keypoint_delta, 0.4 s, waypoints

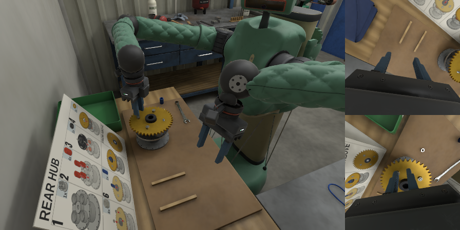R -136 474 611, 0 100 0, 42 0 91, 22. L 98 426 365, -25 95 -18, -60 0 80, 60. Camera 616, -1 63 77, 100 1 0

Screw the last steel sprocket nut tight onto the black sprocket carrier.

R508494568533500498468500501 L500500501
